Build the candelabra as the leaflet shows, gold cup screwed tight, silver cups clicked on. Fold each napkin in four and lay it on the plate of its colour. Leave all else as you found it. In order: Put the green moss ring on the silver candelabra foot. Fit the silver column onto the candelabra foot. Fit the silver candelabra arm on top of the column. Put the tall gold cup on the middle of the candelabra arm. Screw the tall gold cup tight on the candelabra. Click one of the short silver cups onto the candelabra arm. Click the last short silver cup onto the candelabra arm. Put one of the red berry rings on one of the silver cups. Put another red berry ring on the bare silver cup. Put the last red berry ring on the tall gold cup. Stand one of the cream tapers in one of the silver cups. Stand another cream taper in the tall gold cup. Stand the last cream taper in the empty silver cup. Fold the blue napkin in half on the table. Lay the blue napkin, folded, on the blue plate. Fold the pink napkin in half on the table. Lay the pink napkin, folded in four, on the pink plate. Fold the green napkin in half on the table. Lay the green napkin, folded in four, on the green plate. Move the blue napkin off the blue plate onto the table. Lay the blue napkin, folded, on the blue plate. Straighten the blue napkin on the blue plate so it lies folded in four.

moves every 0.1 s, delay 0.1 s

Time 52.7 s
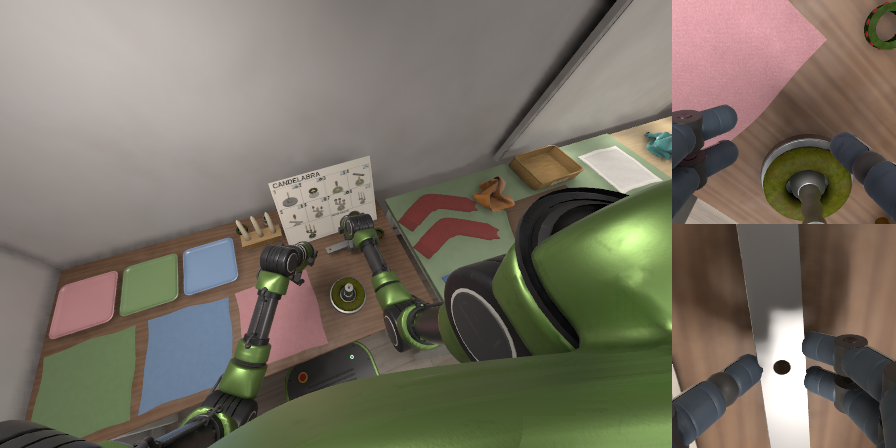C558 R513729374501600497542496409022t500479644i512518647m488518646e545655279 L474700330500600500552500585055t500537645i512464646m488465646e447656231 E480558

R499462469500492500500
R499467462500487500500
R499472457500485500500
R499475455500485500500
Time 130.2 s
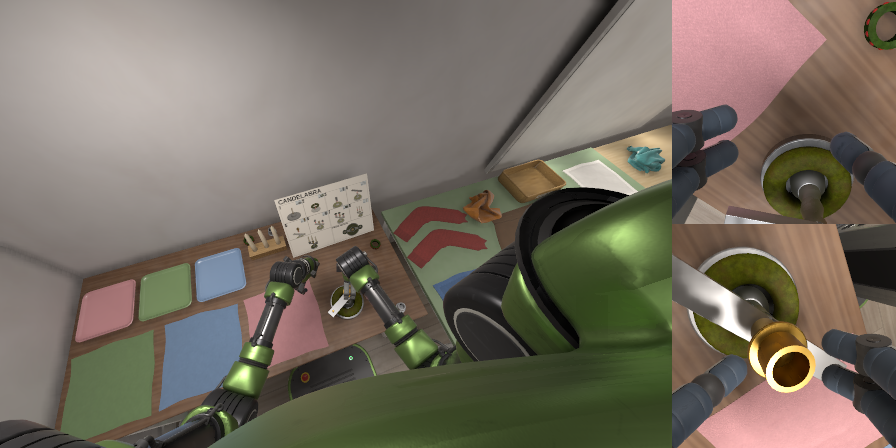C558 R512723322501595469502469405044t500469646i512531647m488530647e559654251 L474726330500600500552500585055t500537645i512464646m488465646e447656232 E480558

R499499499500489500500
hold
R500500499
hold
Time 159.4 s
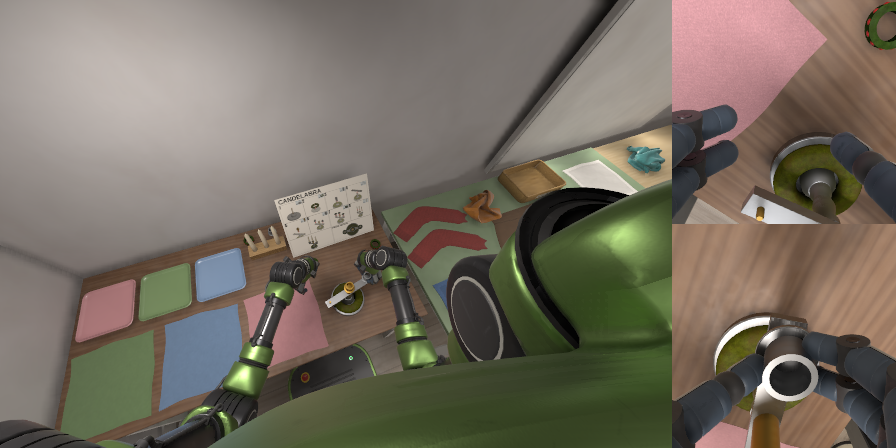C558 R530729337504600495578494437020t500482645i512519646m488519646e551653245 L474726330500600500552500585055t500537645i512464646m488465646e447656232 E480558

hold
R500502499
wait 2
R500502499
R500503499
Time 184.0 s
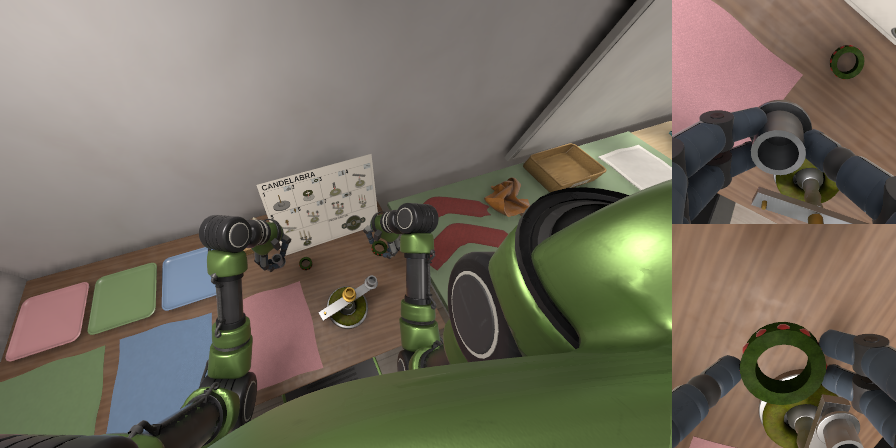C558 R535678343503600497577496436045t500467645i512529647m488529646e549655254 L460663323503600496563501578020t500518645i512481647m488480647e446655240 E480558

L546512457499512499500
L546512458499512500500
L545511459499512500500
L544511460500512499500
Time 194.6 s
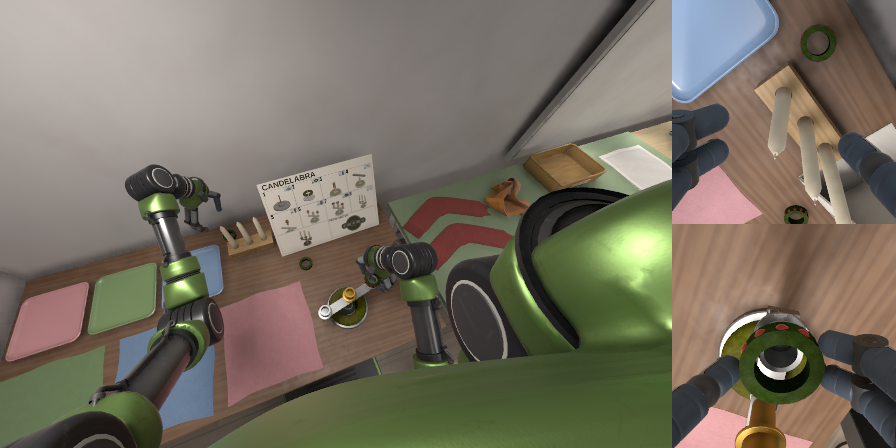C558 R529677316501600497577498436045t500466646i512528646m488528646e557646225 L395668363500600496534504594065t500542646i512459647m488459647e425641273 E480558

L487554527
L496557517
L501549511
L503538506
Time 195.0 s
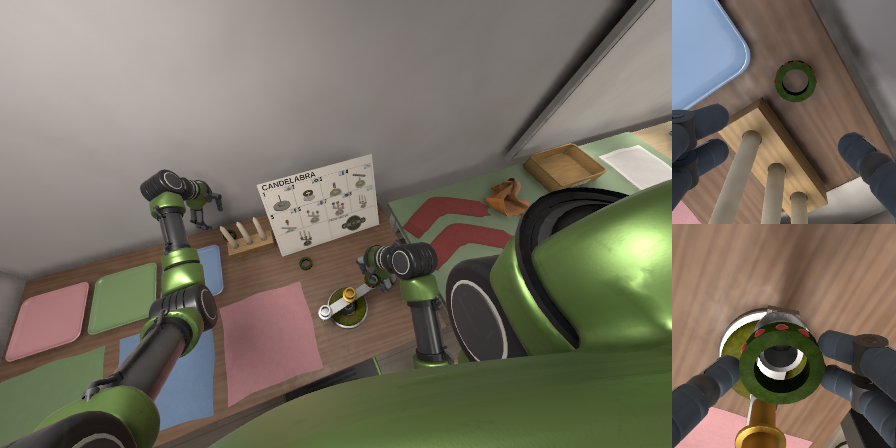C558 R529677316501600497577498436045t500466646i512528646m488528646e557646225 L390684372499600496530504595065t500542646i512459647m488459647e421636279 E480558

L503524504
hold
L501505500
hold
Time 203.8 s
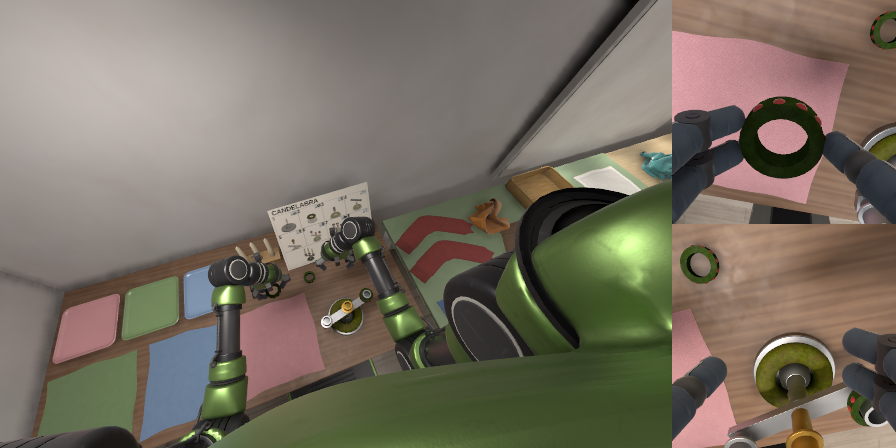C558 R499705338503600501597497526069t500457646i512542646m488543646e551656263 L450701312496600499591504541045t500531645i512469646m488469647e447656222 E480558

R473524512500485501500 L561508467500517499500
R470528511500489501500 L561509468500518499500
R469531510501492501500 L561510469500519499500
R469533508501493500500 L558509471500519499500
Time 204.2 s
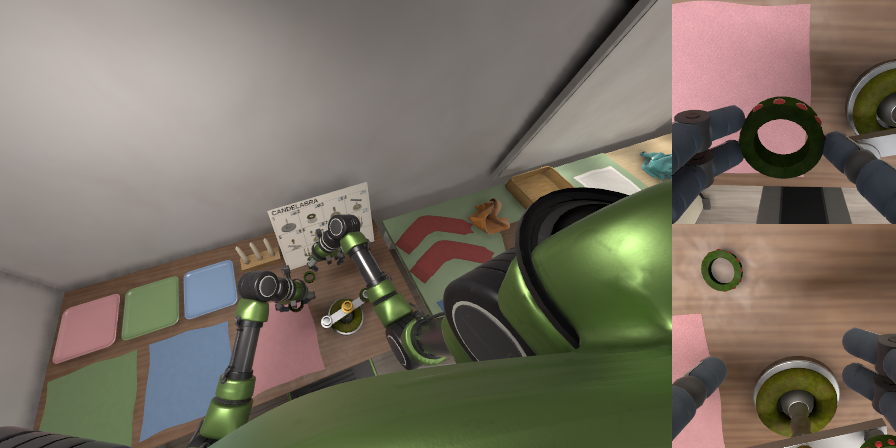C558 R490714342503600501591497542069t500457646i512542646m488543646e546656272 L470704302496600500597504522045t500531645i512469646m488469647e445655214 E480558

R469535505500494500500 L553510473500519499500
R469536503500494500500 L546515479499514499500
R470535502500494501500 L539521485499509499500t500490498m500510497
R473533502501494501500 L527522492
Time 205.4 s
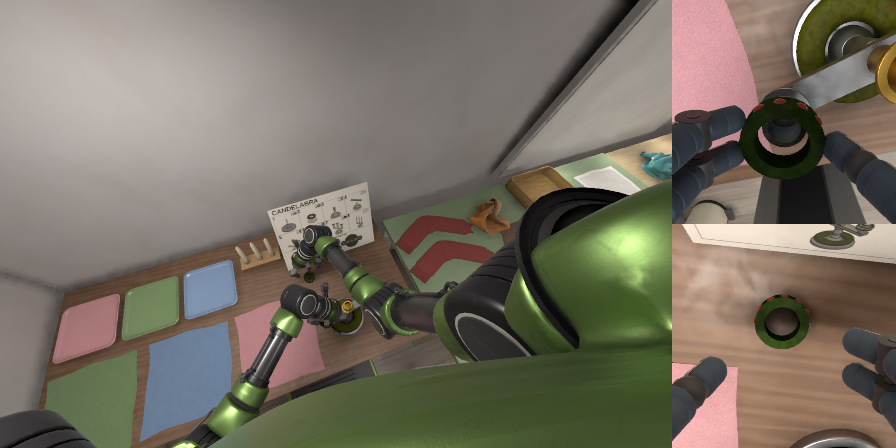C558 R471736344503600502584497554069t500457646i512542646m488543646e533652287 L493715293496600500600504501045t500531645i512469646m488470646e441655215 E480558

R500501499 L501500499
R500503500 L501501499
R500507500 L501502499
R501512500 L501504499
R501516500 L501505499
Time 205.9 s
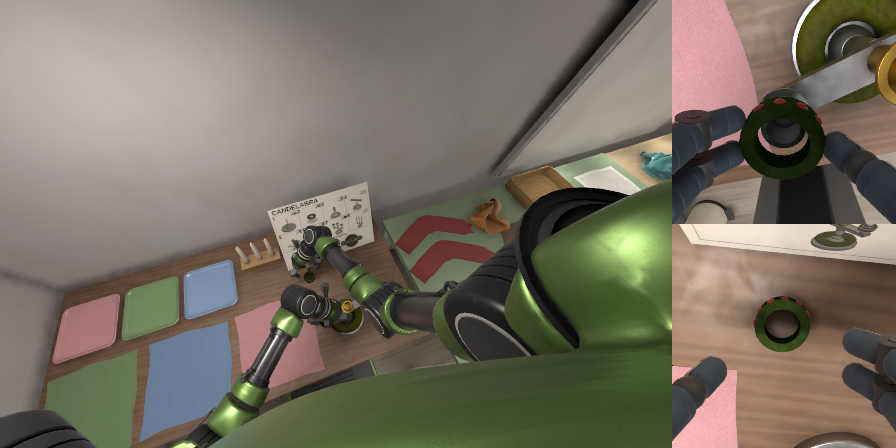C558 R471738345503600502584497554069t500457646i512542646m488543646e533652288 L493715293496600500600504501045t500531645i512469646m488470646e441655215 E480558

R501519500 L500507499
R500521500 L500507499
R500521500 L500507499
R500522499 L500507499
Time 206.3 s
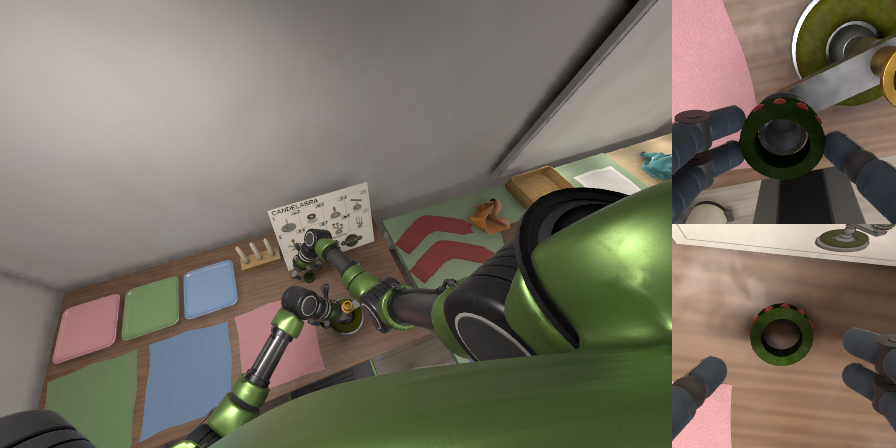C558 R471744345503600502584497554069t500457646i512542646m488543646e531651290 L493717293496600500600504501045t500531645i512469646m488470646e441655215 E480558

R500521499 L500507499
R500520499 L500507500
R500517499 L501507500
R500513499 L501507499
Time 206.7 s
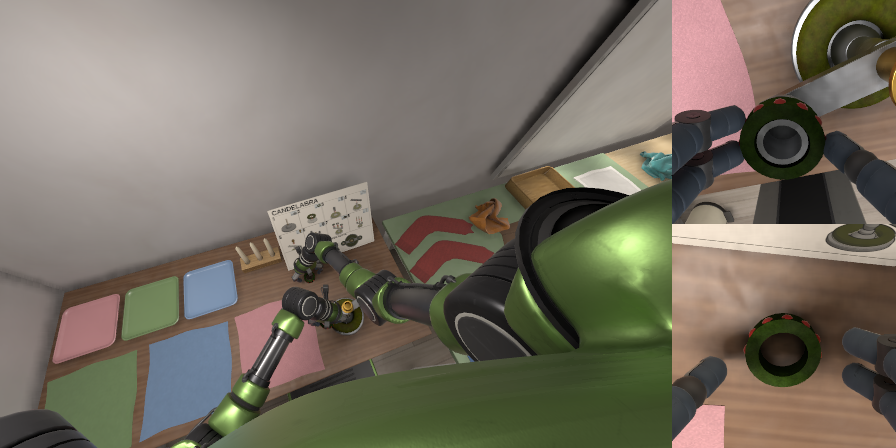C558 R471752345503600502584497554069t500457646i512542646m488543646e528649294 L493720293496600500600504501045t500531645i512469646m488470646e441655216 E480558

R501509499 L501506499
L500505499
L500503499
hold
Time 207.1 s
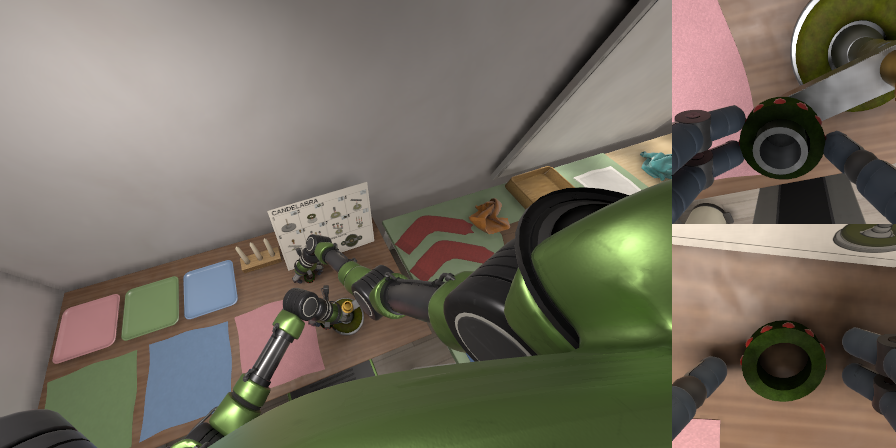C558 R471755345503600502584497554069t500457646i512542646m488543646e526648297 L493722293496600500600504501045t500531645i512469646m488470646e441655216 E480558

hold
hold
hold
hold
L500501499
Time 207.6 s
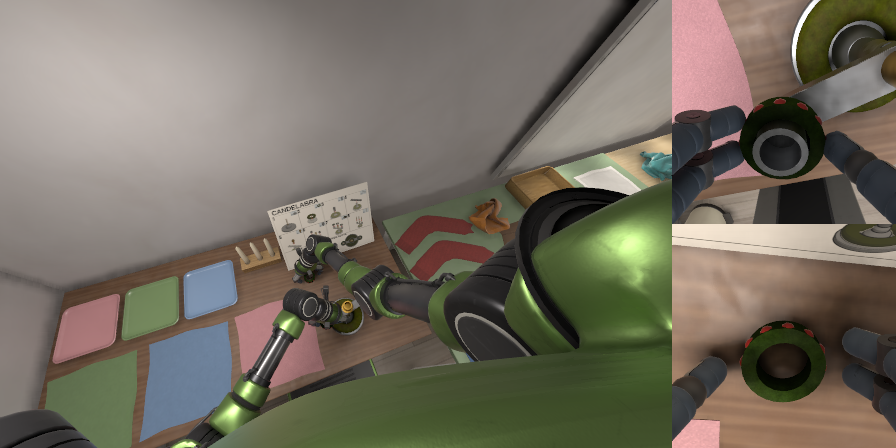C558 R471755345503600502584497554069t500457646i512542646m488543646e526648297 L493722293496600500600504501045t500531645i512469646m488470646e441655216 E480558

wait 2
Rt500504499i500495500m500496500 Lt500492499i500507499m500506499
Rt500505499m500495500 Lt500497500i500502500m500502500
Rt500505500i500495500m500495500 Lt500501500i500499500m500499500
Rt500505500i500495500m500495500 Lt500502500i500498500m500498500
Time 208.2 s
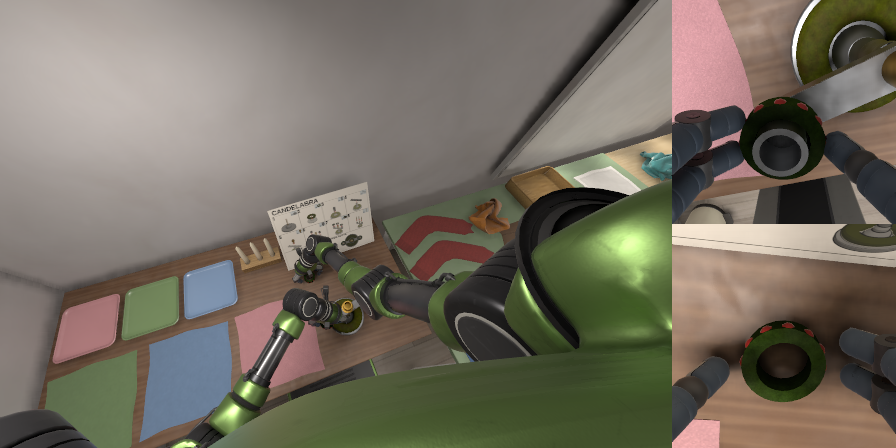C558 R471755345503600502584497554064t500459645i512540646m488540646e526648297 L493722294496600500600504501046t500532645i512469646m488469646e441655216 E480558

Rt500505500i500495500m500495500 Lt500503500i500497500m500497500
Rt500505500i500495500m500495500 Lt500504500i500496500m500496500
Rt500505500i500495500m500495500 Lt500506500i500494500m500494500
Rt500505500i500495500m500495500
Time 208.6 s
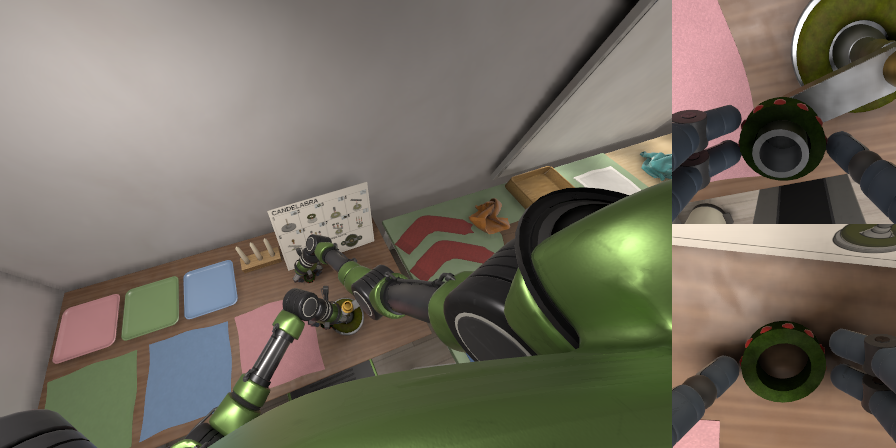C558 R471755345503600502584497554053t500465645i512534646m488535646e526648297 L493722293496600500600504501052t500535645i512466646m488467646e441655216 E480558

Rt500505500i500495500m500495500
Rt500500501i500500501m500500501
Rt500504500i500498500m500497500
Rt500508498i500494499m500494499
Rt500512497i500491498m500491498
hold
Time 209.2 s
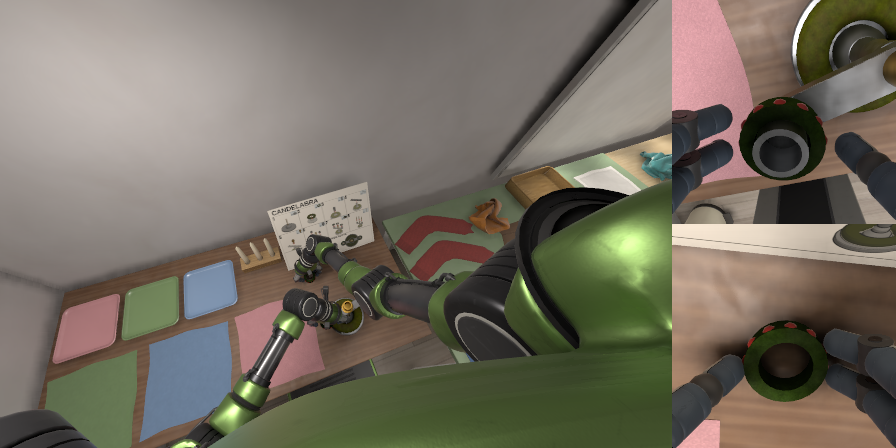C558 R471755345503600502584497554046t500468646i512532647m488532647e526648297 L493722293496600500600504501061t500540645i512461646m488462646e441655216 E480558

Rt500511498i500490498m500490498
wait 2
R500495499
R500489499
R500477499
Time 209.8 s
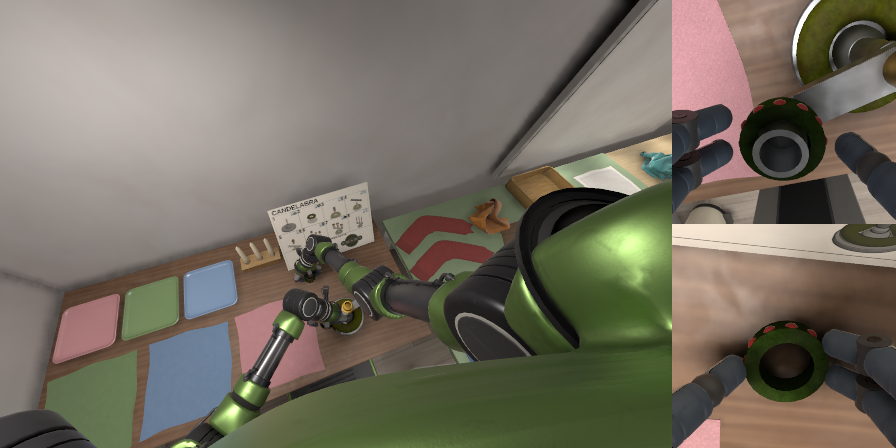C558 R471754345503600502584497554045t500469645i512531647m488531647e527648297 L493722293496600500600504501061t500540645i512461646m488462646e441655216 E480558

R501466499 L501499499
R501455498 L501494498
R503447497 L500487498
R507444494 L499475499
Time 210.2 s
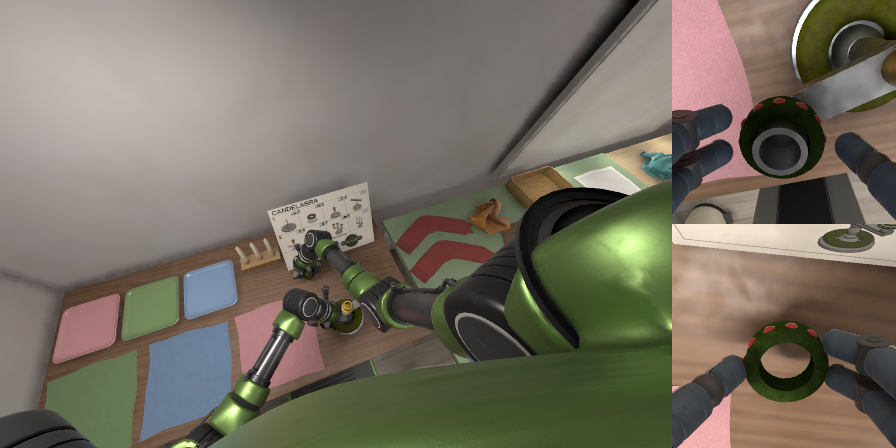C558 R471743345502600502584497554045t500469645i512531647m488531647e531651291 L493722293496600500600504501061t500540645i512461646m488462646e441655216 E480558

R512445491500502500500 L495465499501499500500
R518449486500508500500 L482465498501496499500
R523454483500514500500 L466471495500491499500
R528458478499519500500 L451478493500488499500
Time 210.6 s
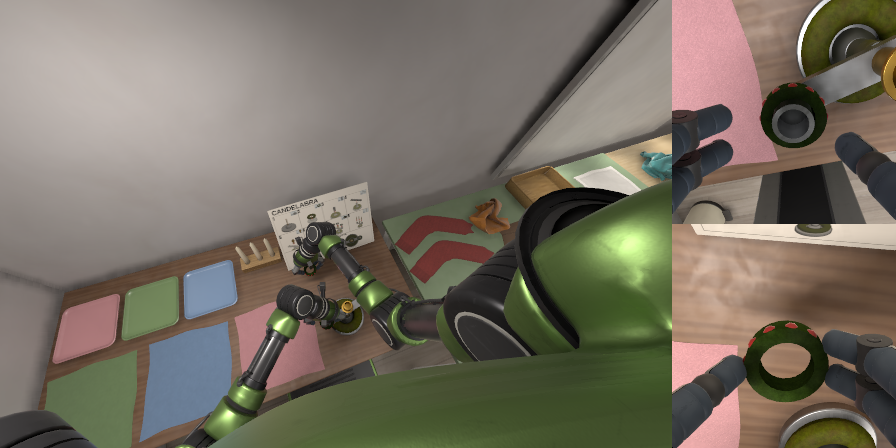C558 R475725342502600502586497550045t500469645i512531647m488531647e538654282 L490712293497600500600503503061t500540645i512461646m488462646e440655214 E480558

R531461475499521500500 L443482494500486499500
R533463473499522500500 L438485497500486499500
R534465473500522499500 L437487501500486499500
R534469472500521499500 L438489509500486500500
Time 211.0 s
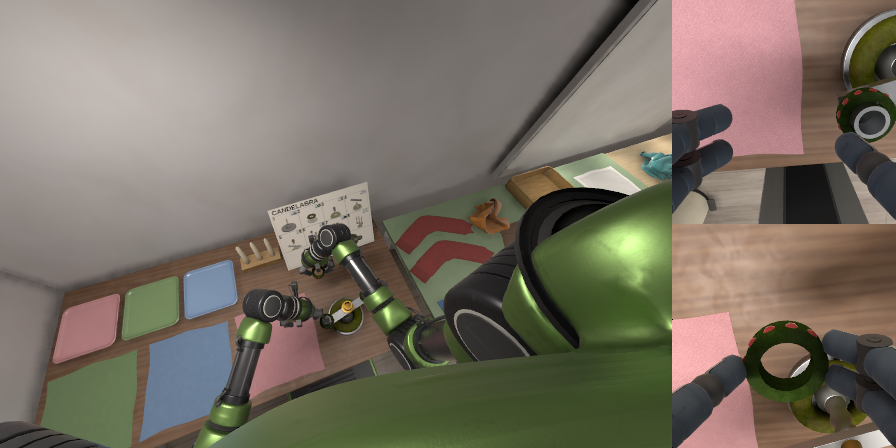C558 R485713335502600501596498529045t500469645i512531647m488531647e547656270 L472706292500600500598500519061t500540645i512461646m488462646e442653204 E480558

R534473469500521499500 L441490516500486500500
R534479465500519500500 L448492521500484500500
R535484460500518500500 L455493524500482501500
R534491457500518500500 L462495526500480501500
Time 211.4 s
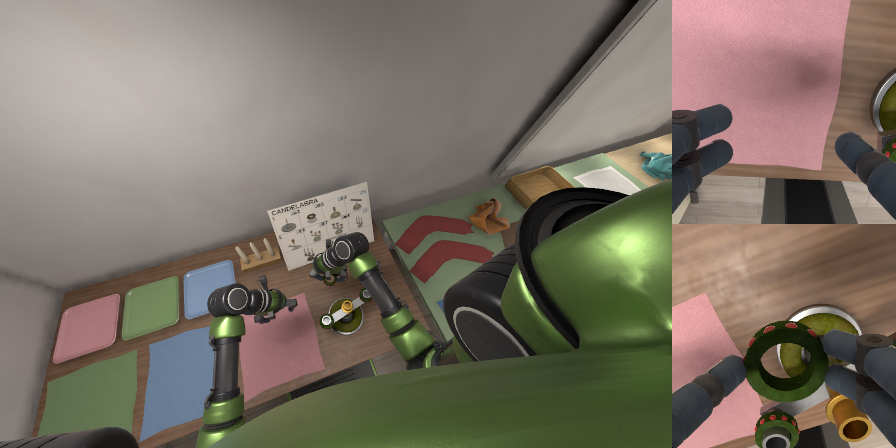C558 R496704325503600501600497507045t500469645i512531647m488531647e557655255 L453702297501600500594499535061t500540645i512461646m488462646e449653204 E480558

R532497456500518500500 L464496529500478501500
R528505459500513500500 L463496534500478501500
R524512464 L461496539500478501500
R517514473 L459495543500478501500
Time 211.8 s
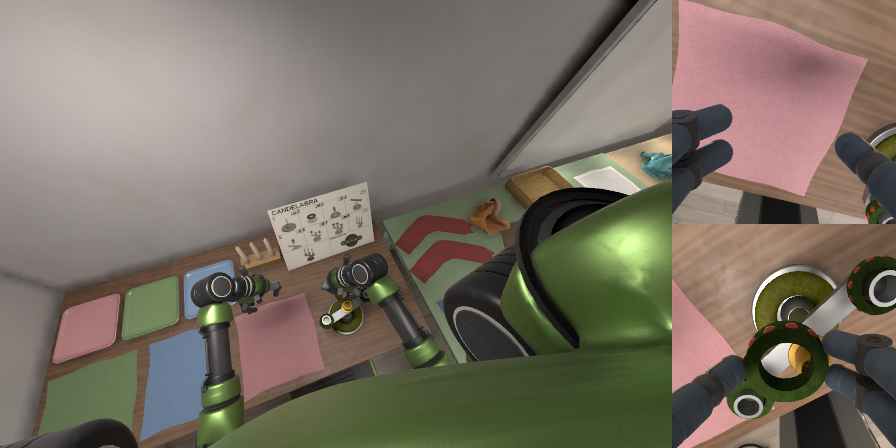C558 R506704312503600500599497489045t500469645i512531647m488531647e567650238 L440701307501600500583500556061t500540645i512461646m488462646e450655213 E480558

R511513481 L458496546500478501500
L457496547501478501500
R503504495 L456496547501478501500
L456495546501479501500
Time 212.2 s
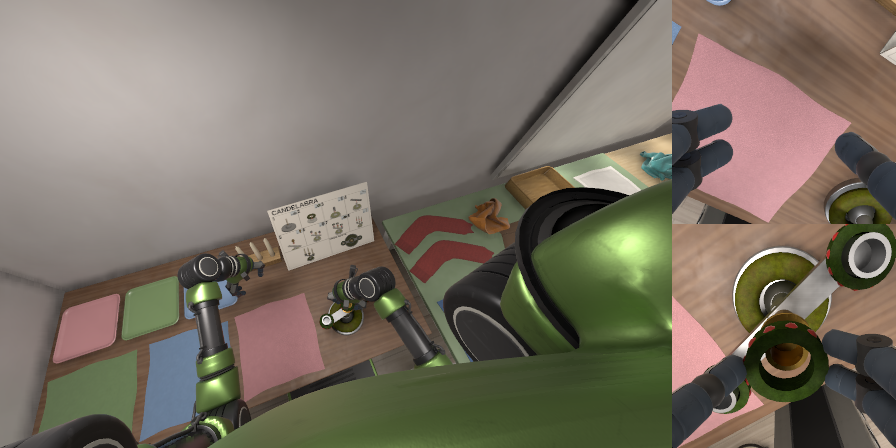C558 R510708306503600500599497488045t500469645i512531647m488531647e572646231 L427700321500600500566500575061t500540645i512461646m488462646e446656226 E480558

L458495544500479500500
R500500499 L465495538501479500500
L472497532501479501500
L475500535501482501500
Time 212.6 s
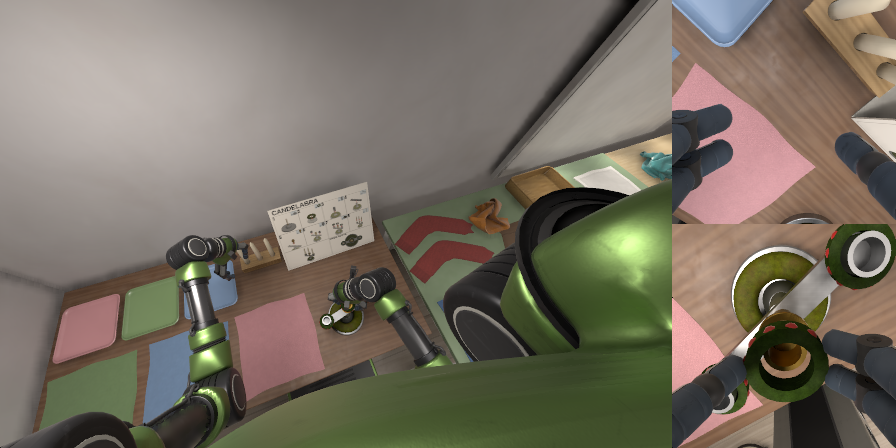C558 R510708305503600500599497488045t500469645i512531647m488531647e572645230 L413699335501600500546500589061t500540645i512461646m488462646e440655240 E480558

L475503542500486501500
L479506547500489500500
L484509546500490501500
L491508537501492501500
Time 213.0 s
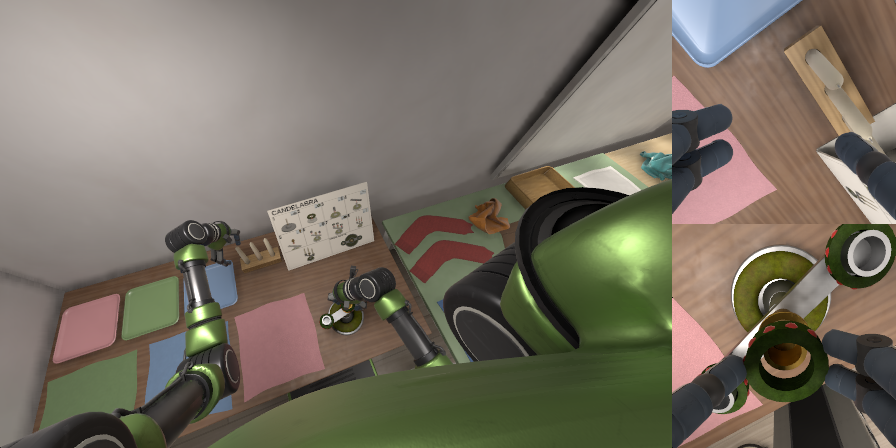C558 R510708305503600500599497488045t500469645i512531647m488531647e572645230 L405700348500600499531501595061t500540645i512461646m488462646e435652252 E480558

L495506525
L499503513501497500500
hold
hold
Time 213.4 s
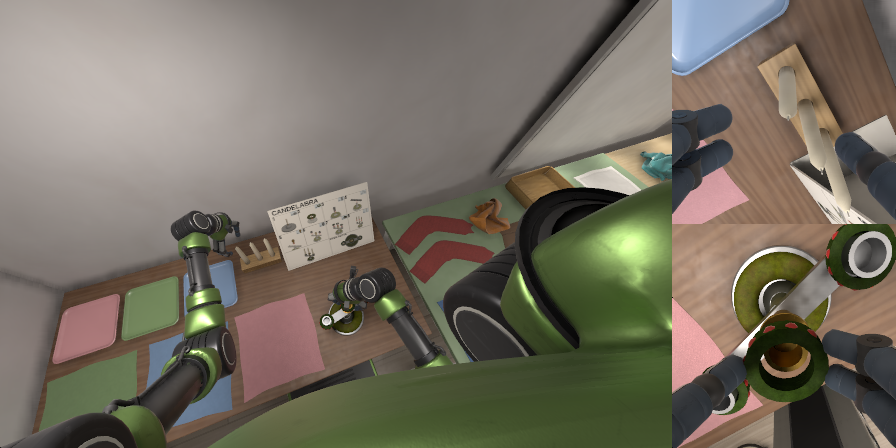C558 R510708305503600500599497488045t500469645i512531647m488531647e572645230 L403703356500600499525501597061t500540645i512461646m488462646e432649260 E480558

hold
hold
L500501500t500496500i500504500m500504500
R500501499 L500504500t500493500i500507500m500506500
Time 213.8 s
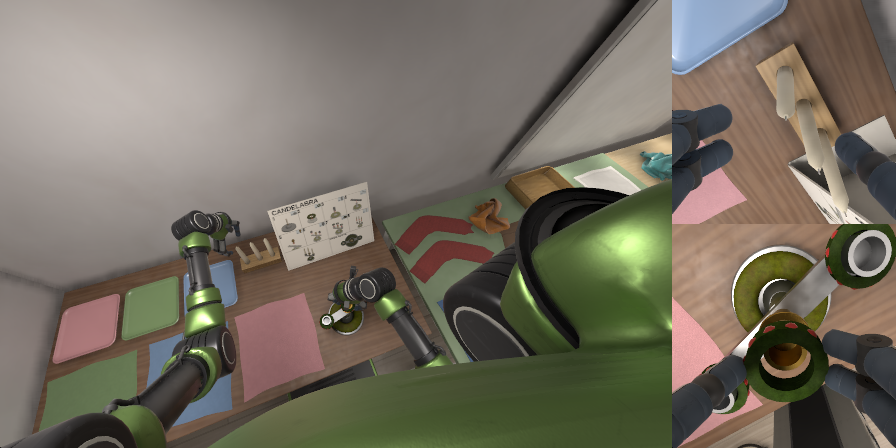C558 R510708305503600500599497488045t500469645i512531647m488531647e572645230 L403703357500600500525500597061t500540645i512461646m488462646e432649260 E480558

R500503499 L500509500499500501500t500496500i500503500m500503500
R500504499 L501515500498500501500t500498500i500502500m500502500
R501506499 L501519501498500501500t500495500i500505500m500505500
R501506499 L501523501498500501500i500505500
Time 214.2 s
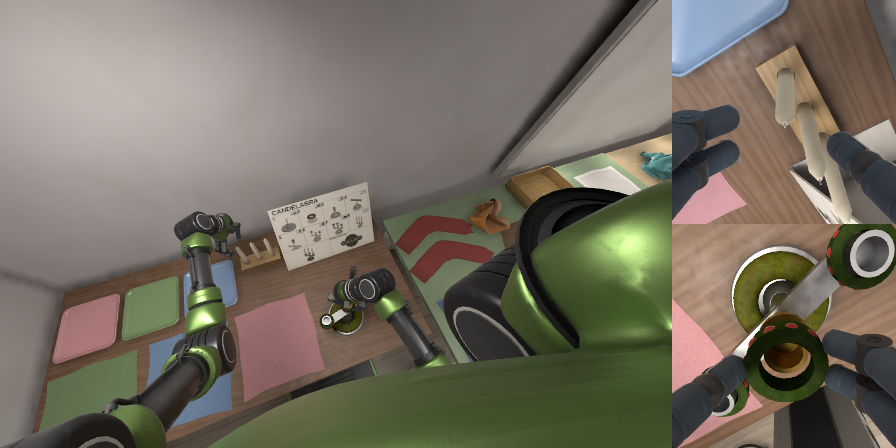C558 R510709305503600500599497488045t500469645i512531647m488531647e572645230 L403706357500600498525502597052t500535645i512466646m488466646e432648261 E480558

R501507499 L501525500t500495500i500505500
R500507499 L501526499t500498500i500501500m500501500
R500507499 L500526499t500494499i500504500m500504500
R500507499 L500525499500500500500t500498500i500501500m500501500
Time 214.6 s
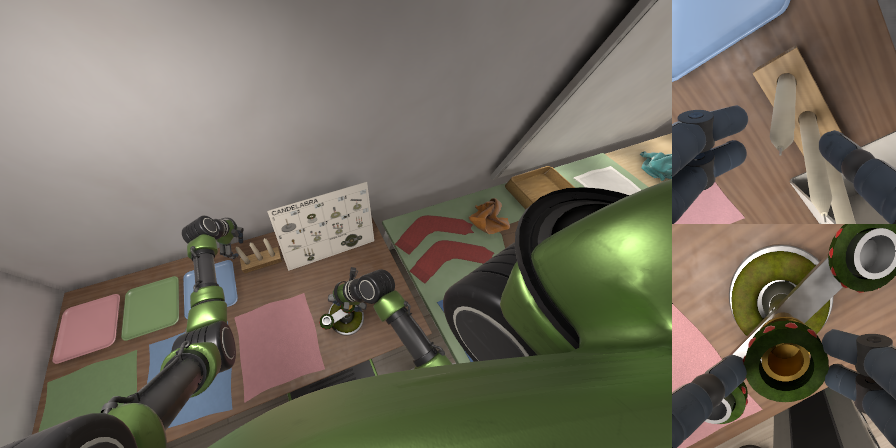C558 R510711305503600500599497488045t500469645i512531647m488531647e572645230 L403715358499600497525504597043t500530645i512470647m488470646e432648262 E480558

R500507499 L500523499t500494498i500505499m500504499
R500507499 L500521499t500502500i500501500m500500501
R501507499 L500516499
R501506499 L500511499i500499500
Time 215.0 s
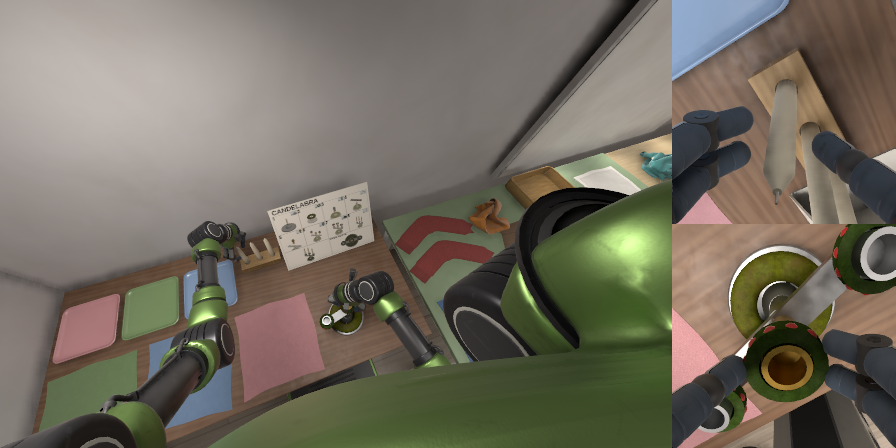C558 R510714305503600500599497488045t500469645i512531647m488531647e572646231 L403722358499600496525504597036t500526644i512473646m488473646e431647264 E480558

R501504499 Li500499500
R500503499 L501502499
Lm500500499
hold
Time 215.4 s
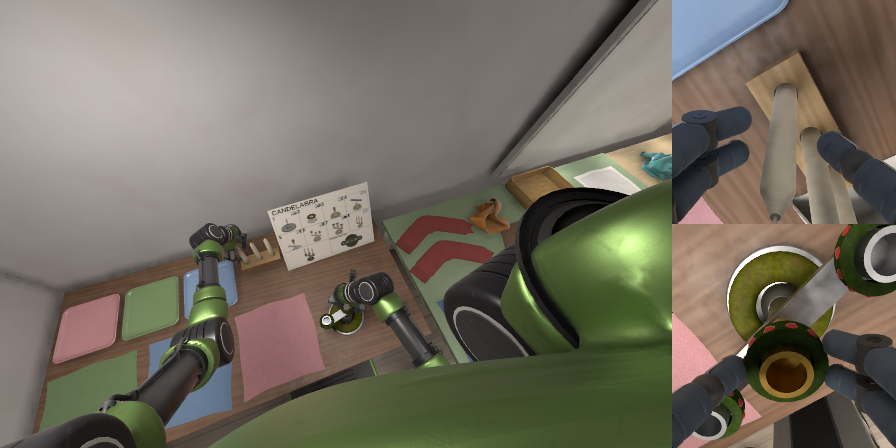C558 R510715305503600500599497488045t500469645i512531647m488531647e572646231 L403725358499600497525504597040t500529645i512473646m488472647e431647265 E480558

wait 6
Rt500505499i500495499m500495499 Lt500496500i500504500m500504500
Rt500501500i500499500m500499500
Rt500498500i500502500m500502500 Li500504500m500504500
Rt500497500i500503500m500503500 Lt500496500i500504500m500504500
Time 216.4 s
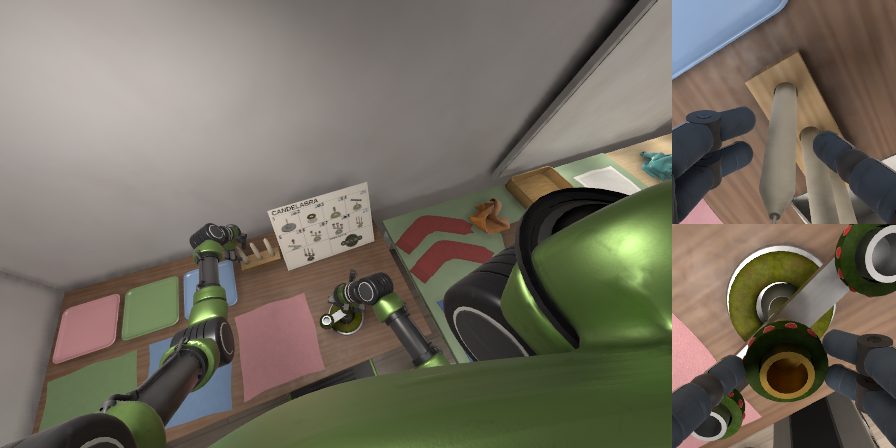C558 R510715305503600500599497488046t500469645i512531647m488532647e572646231 L403725358499600497525504597035t500526645i512475646m488474646e431647265 E480558

Rt500496500i500504500m500504500 Lt500496500i500504500m500504500
Rt500492500i500508500m500508500 Li500504500m500504500
Ri500506500m500506500 Lt500496500i500504500m500504500
Rm500504500 Lt500496500i500504500m500504500
Li500504500m500504500
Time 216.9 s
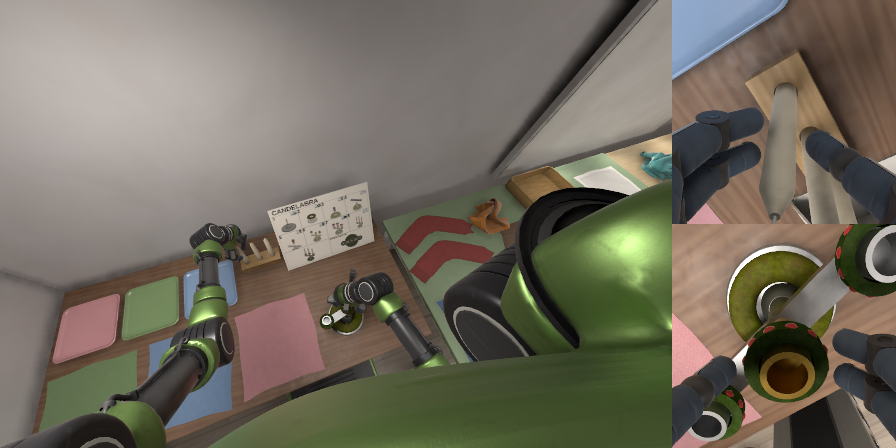C558 R510715305503600500599497488060t500461646i512538647m488539647e572646231 L403725358499600497525504597024t500521645i512480646m488480646e431647265 E480558

Lt500496500i500504500m500504500
Lt500496500i500504500m500504500
Li500504500m500504500
Lt500496500i500504500m500504500
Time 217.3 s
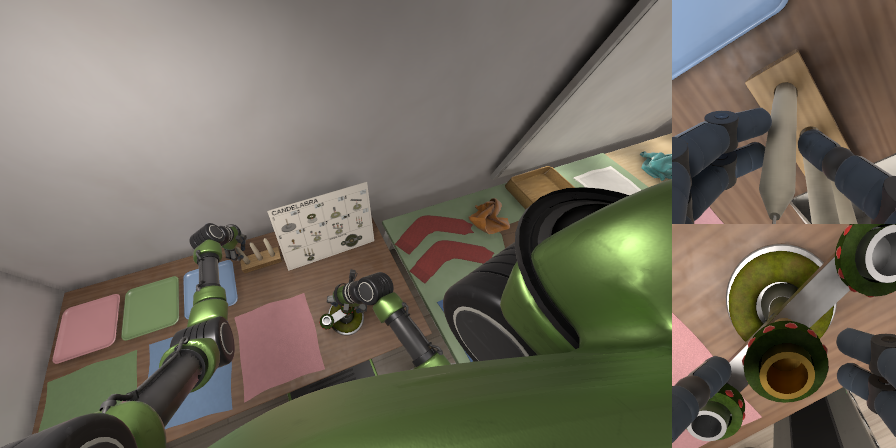C558 R510715305503600500599497488063t500459645i512539647m488539647e572646231 L403725358499600497525504597015t500517645i512485646m488484646e431647265 E480558

Lt500496500i500504500m500504500
Lt500501500i500500501m500504500
Li500499500m500501500
Lt500496498i500504498m500502499
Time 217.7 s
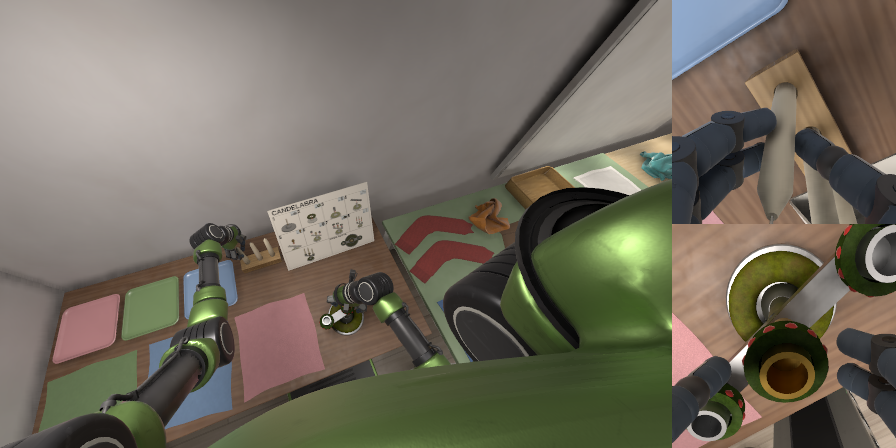C558 R510715305503600500599497488063t500459645i512539647m488539647e572646231 L403724358499600497525504597011t500515645i512487647m488488647e431647265 E480558

Lt500489496i500508497m500505498
Lt500492498i500506498m500504498
Lt500493498i500506498m500506498
Li500507497
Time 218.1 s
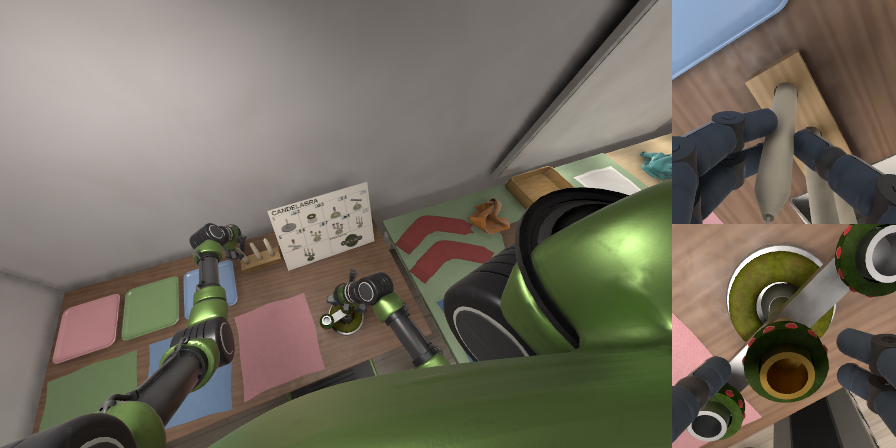C558 R510715305503600500599497488063t500459645i512539647m488539647e572646231 L403725358499600497525504597008t500513645i512488646m488488646e431647265 E480558

Lt500493497
hold
Li500507498
hold
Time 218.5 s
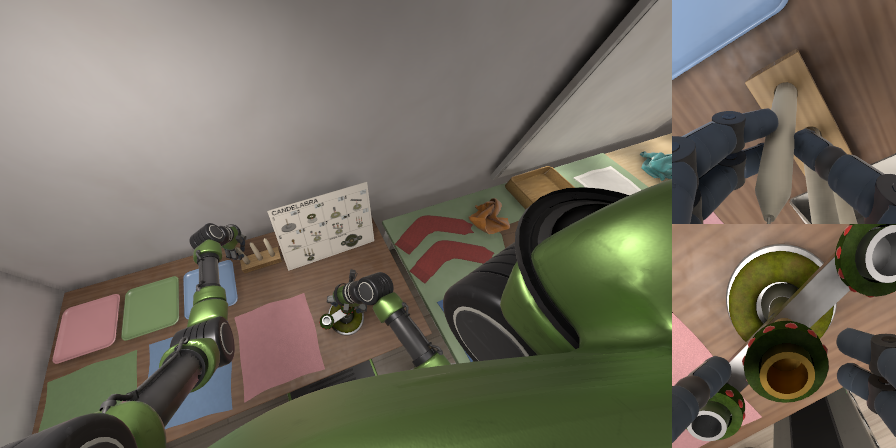C558 R510715305503600500599497488063t500459645i512539647m488539647e572646231 L403725358499600497525504597008t500513645i512488646m488489646e431647265 E480558

hold
R500495499 L501496499
R500490499 L501491499
R501479499 L500484499
R502471501500501500500 L500476499
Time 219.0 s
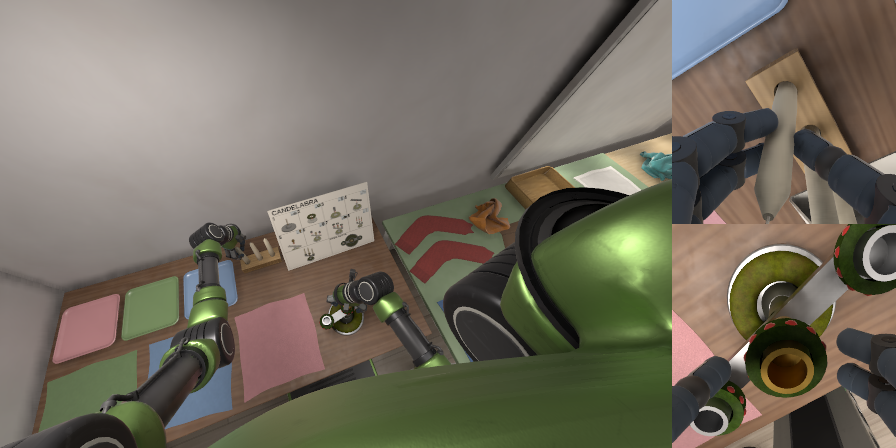C558 R510714305503600500599497488063t500459645i512539647m488539647e572646231 L403723358499600497525504597008t500513645i512488647m488489646e431647264 E480558

R507469510499503500500 L500466499
R513472521499506501500 L501458498
R520481532499508502500 L504451494500502500500
R525490539499510502500 L508448489500504500500
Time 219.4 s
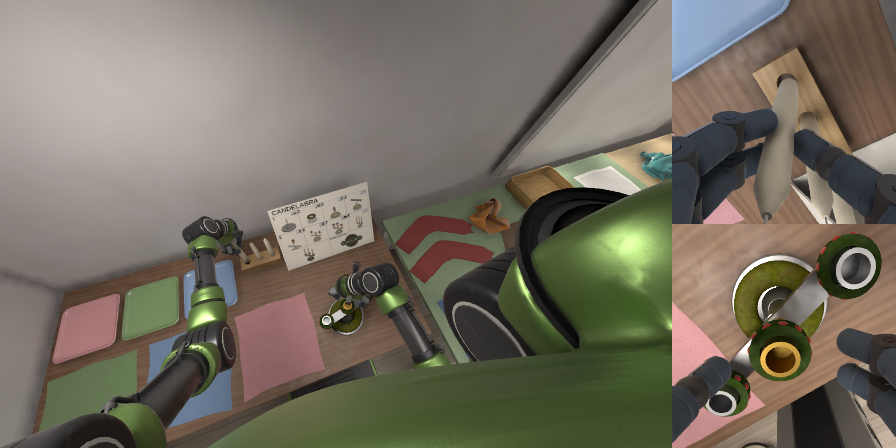C558 R512704309502600499599498484063t500459645i512539647m488540647e569646230 L403712358499600497525503597008t500513645i512488647m488489646e432648263 E480558

R528496543499511502500 L513448483499507500500t500492497i500508497m500507497
R530498544499512502500 L517449478499509500500t500490496i500509496m500508496
R532499543499513502500 L521451475499510500500t500489496i500510496m500509496
R534500540499513502500 L525453474500510500500
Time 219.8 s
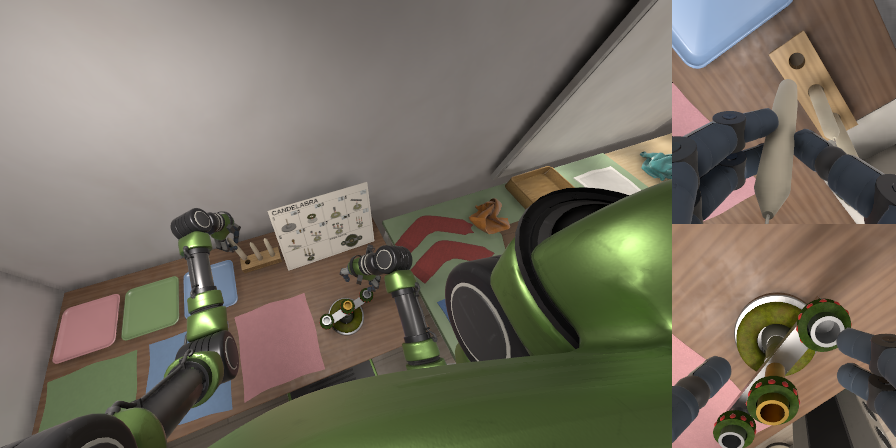C558 R521703323499600497596500471063t500459645i512539647m488540647e557650234 L408696352498600497532503595007t500513645i512488646m488489646e434650258 E480558

R536501534498514502500 L530457475500510500500m500508497
R537503528498516502500 L536461476499510500500
R538504521497519502500 L542468479499511499500
R538505516497521502500 L547476482499513499500
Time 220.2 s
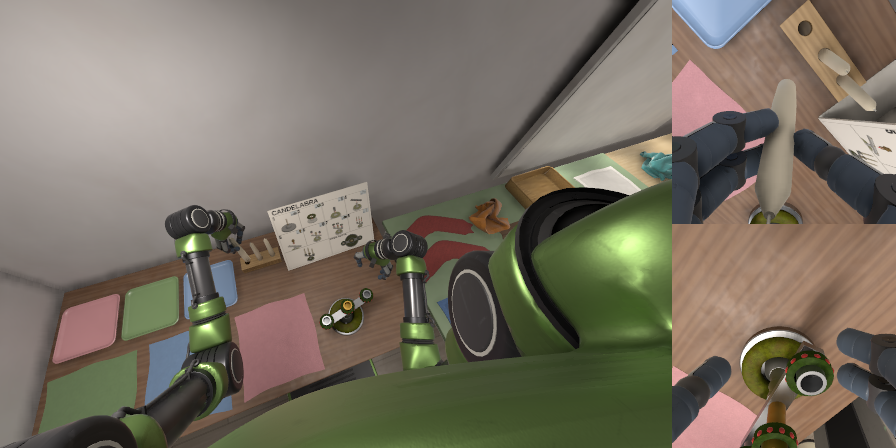C558 R532703335495600495590502456063t500459645i512539647m488540647e549653243 L418682345498600498543503590007t500512645i512488646m488489646e437652253 E480558

R538506510497521503500 L551484485499516499500
R539506507497522503500 L553489488499517500500
R540507504496522503500 L555493489500517500500
R540507502496522503500 L556495490500515500500t500491496m500507497
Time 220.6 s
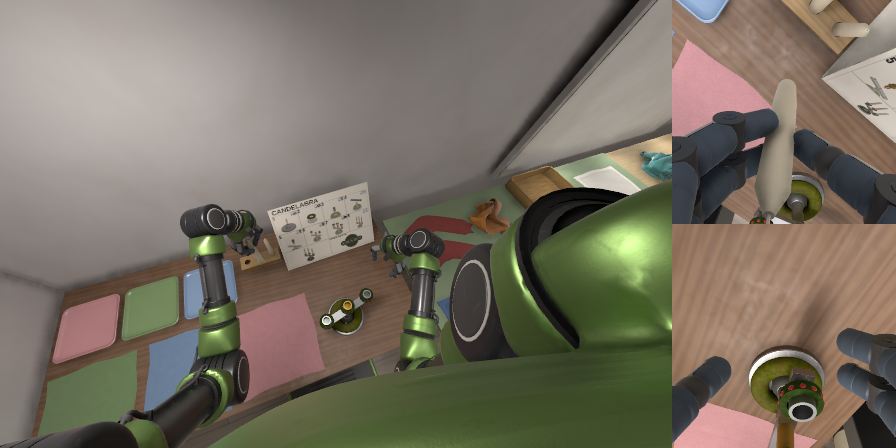C558 R544705339490599493576503435063t500459645i512539647m488540647e545654247 L434677341497600497557504582007t500512645i512488646m488489646e441653250 E480558

R540508501496522502500 L557496491500514499500t500493497i500507497m500505498
R540508501496522502500 L558496491500514499500
R538507501497520502500 L558496491500514499500
R533506501497518502500 L558496490500514499500
